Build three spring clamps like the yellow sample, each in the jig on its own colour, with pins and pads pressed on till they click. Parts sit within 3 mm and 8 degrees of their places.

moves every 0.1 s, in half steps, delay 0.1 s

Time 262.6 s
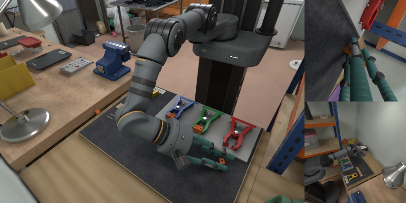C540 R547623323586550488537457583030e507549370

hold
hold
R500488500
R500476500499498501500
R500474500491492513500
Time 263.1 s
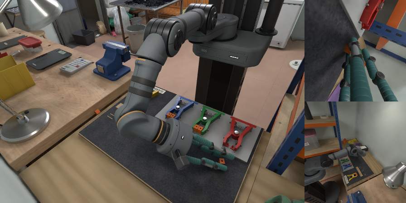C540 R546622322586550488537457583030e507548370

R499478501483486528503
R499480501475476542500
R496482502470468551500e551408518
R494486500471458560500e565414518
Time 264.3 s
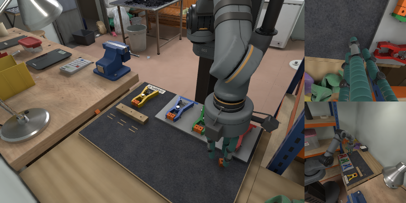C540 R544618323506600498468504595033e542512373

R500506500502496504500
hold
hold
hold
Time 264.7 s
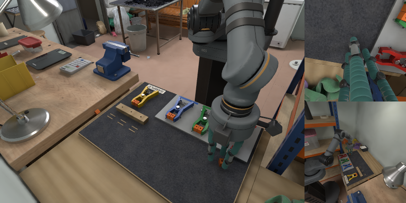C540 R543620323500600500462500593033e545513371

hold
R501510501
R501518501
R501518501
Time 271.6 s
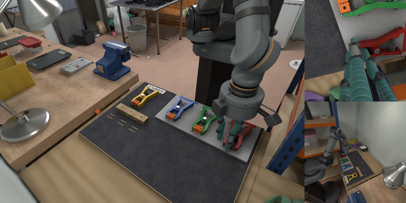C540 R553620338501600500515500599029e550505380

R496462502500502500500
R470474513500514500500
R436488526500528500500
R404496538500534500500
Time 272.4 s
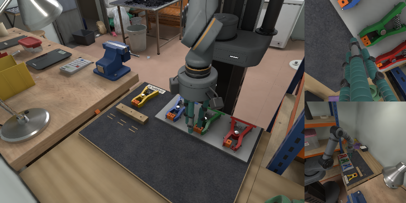C540 R525613350501600499546500589029e534499392

R375504552500528500500
R378504549500528500500
R381504549501526501500
R380504551501526501500
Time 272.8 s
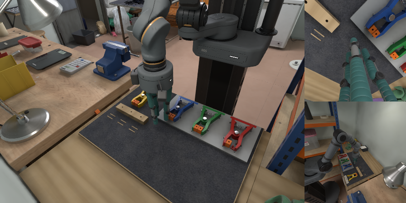C540 R498614362502600499564499577029e519501401

R377506551499526501500
R377506551500528500500
R378506549500528500500
R378510549500528503500
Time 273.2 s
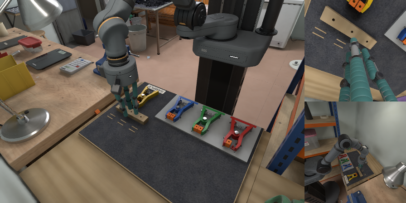C540 R471615373503600499578499562029e504505407

R381512549500528503500
R389514546500528500500
R399516541500528500500
R429526528500520503500
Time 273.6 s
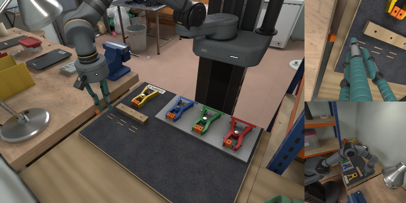C540 R446617384503600499590498544029e489515413

R463532515500510503500
R486520504
hold
hold
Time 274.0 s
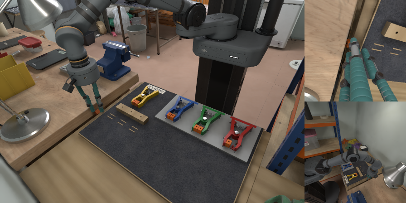C540 R438622387503600498593498538029e482522414

R501500499
hold
hold
R496508502
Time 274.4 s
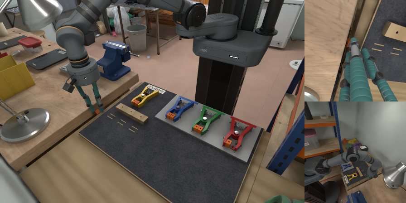C540 R438622387502600498593499538029e482522414

R493514505
R493516505
R495514503
R497510503
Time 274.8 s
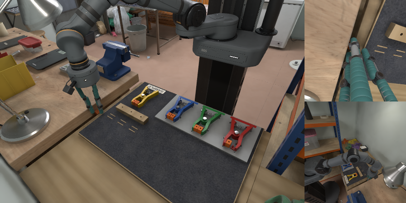C540 R437625388502600498593499538029e481524414

R497506503
R497506503
hold
hold
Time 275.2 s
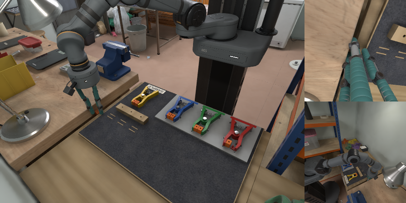C540 R436626388502600498593499538029e480525414

R497502500
R496502502
hold
R496500502
R496500502500500500490
R496500502500500500490
R497500503500500500481
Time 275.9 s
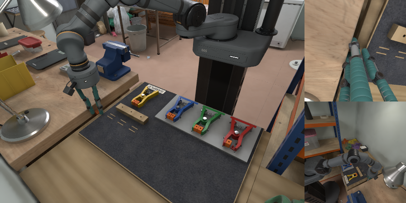C540 R436626388502600498592499538026e480525415

hold
hold
hold
hold
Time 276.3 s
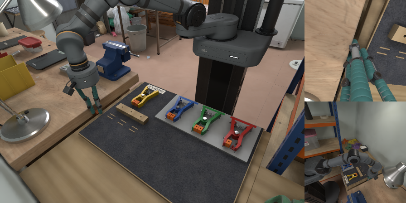C540 R436626388502600498592499538022e480525415

hold
hold
hold
R500498500
R501494499
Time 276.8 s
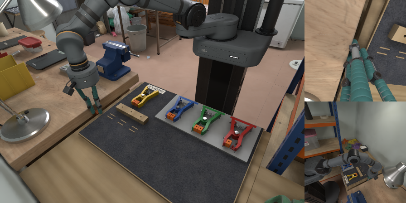C540 R436626388502600498592499538021e480525415

R504488496
R507482495
R511476491
R516472488
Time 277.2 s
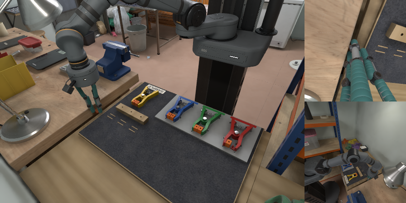C540 R437624388502600498593499538021e481523415

R526470480
R534472474
R542478468
R542486468e526482489
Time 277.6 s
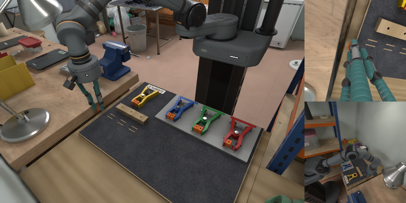C540 R442618384502600498593499538021e485518413

R527492479
hold
hold
hold
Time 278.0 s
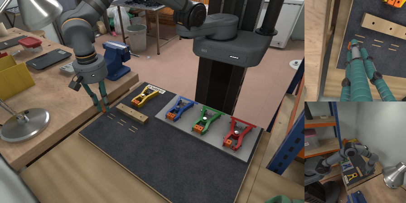C540 R448615379502600498593499538021e489515411

R500492500
R500484500
R500478500
R501476499500496500500
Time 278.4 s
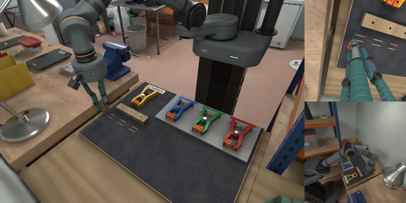C540 R448614379502600498592499538021e489515411

R507484495499476499500
R514494491497452495500
R527498484493434493500
R543500476491424492500
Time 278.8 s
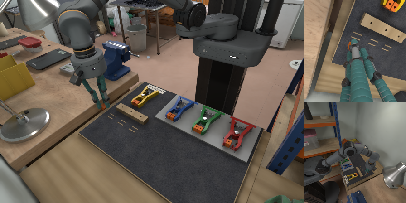C540 R450610378505600497580498560021e490514412

R554500470490418493500
R562502464487416494500
R567504461484414494500
R570506461484416494500
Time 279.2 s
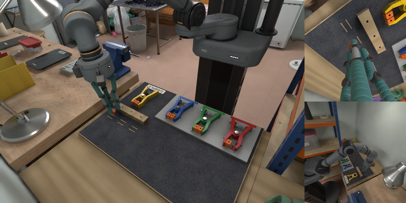C540 R460611372511599495538501593021e493513410

R571506459483418495500
R573506458480418495500
R574506459480420495500
R576506457479420497500e520506486
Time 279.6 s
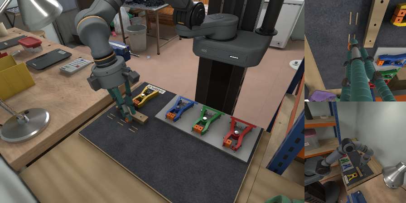C540 R478612362519598491469515594021e499511405

R577508456476420497500
R576508457473420497500
R576510457473420497500
R577510456472422499500
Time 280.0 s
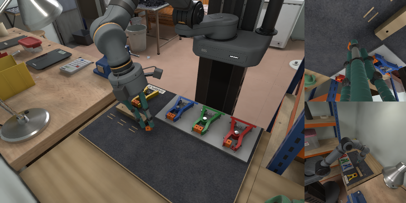C540 R493614353526596488426527562021e503513403

R577510456470422500500
R574512459469422502500
R571514459466422502500
R566514459465424501500
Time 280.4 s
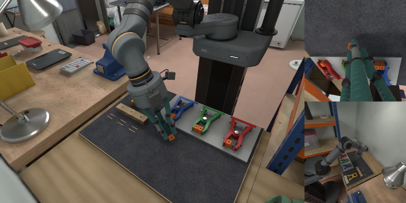C540 R509616344533593486406534503021e508515397

R556516467466428502500
R547516475468436503500
R532522483477458501500
R516526491489478501500
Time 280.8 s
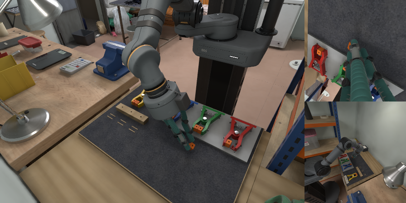C540 R522620336540590483419525447021e512519393

R507518495494490500500
R501506499
hold
hold
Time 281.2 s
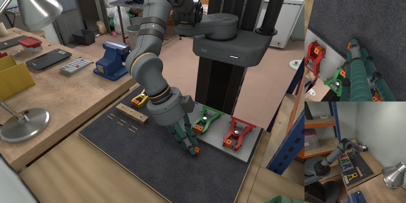C540 R524623335542589482425522437021e512522392

R500502500500502500510
R500502500500502500508
R500502500
hold
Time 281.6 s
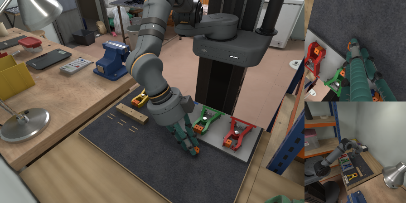C540 R525623335542589482425522438028e512522392

hold
hold
R499488499
R499472499
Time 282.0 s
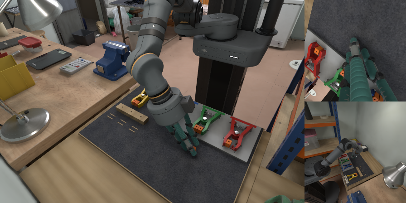C540 R525623335541589482425522438029e512522392

R500462500
R501462501500496503500
R503476500496480513500
R505494497493464523503
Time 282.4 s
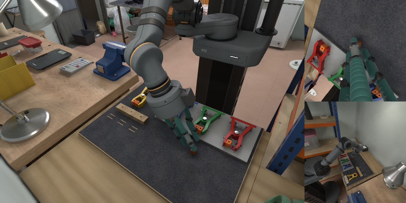C540 R524616335541590482425521437029e513518394

R510506495492448530500
R512510495491438535500
R514514494494432537500e548502479
R512514495499430537500
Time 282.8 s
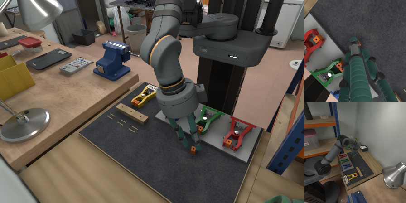C540 R526616334524597489456501410032e523515390

R512514495502436531500
R510514495503444527500
R505512497505456521500
R504508498504470514500
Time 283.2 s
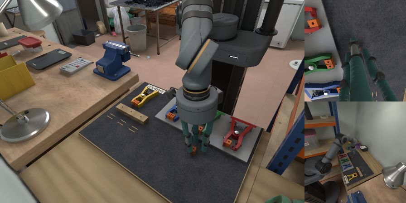C540 R529619333506600496497497400032e530516386

R501506499502484507500
hold
hold
hold
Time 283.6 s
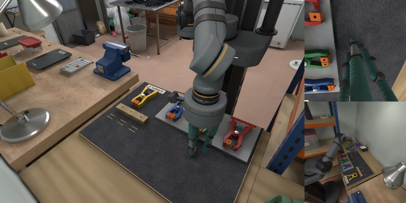C540 R529620333500600499512499401032e533516384

R499508501
R499516501
R499516501
R499512501
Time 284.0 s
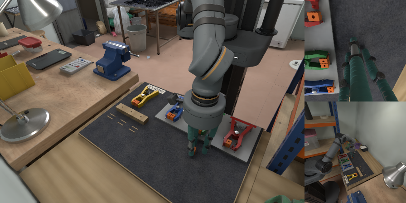C540 R529623333500600499512499401032e533517383

R499508501
R500504500
hold
R500500500500500500477
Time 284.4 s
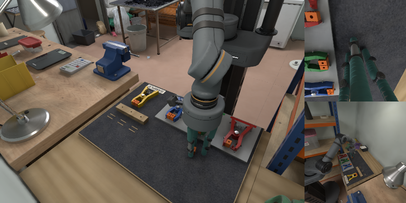C540 R529624333500600499512499401032e533518383

R500500500
hold
hold
hold
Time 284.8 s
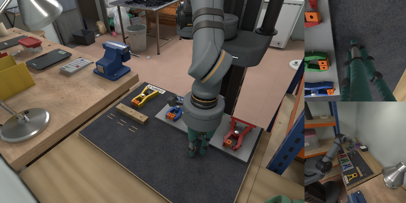C540 R529624333500600499512499401022e533518383

hold
hold
hold
hold
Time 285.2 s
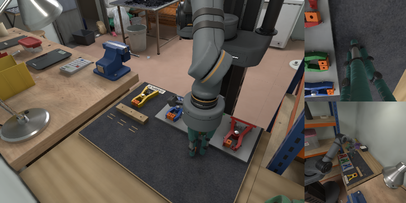C540 R529624333500600499512499401021e533518383

hold
R500488500
R503474500
R518464500500506500500
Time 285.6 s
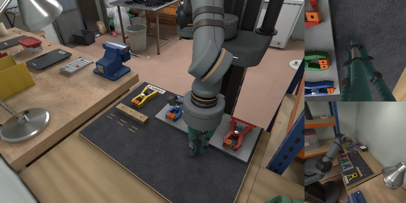C540 R529621333500600499512499401021e533517384

R540462501500514500500
R568466502500518500500
R592474502500520500500
R601486501501522501500
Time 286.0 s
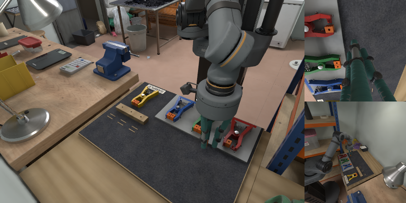C540 R540615333500600498501498400021e537513386

R598496502501522499500
R574510502501516499500
R544520502500510500500
R520516499499506499500
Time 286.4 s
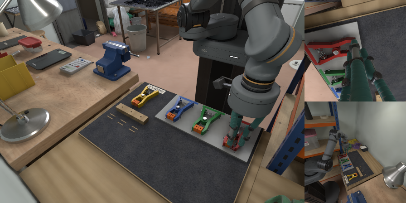C540 R559616334499600499486499401021e550512384

hold
hold
hold
hold
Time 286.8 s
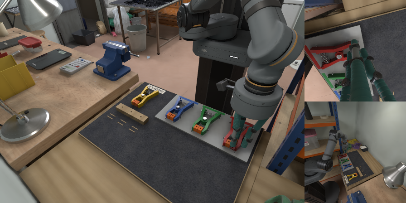C540 R560616333500600498485498401021e550512384

R500502500
R499504501
R499508501
R500508500
R500508500
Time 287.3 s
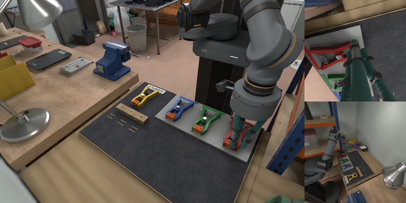C540 R559617334500600498485498401021e550513384

R500508500
R500510500
R500510500
R500508500
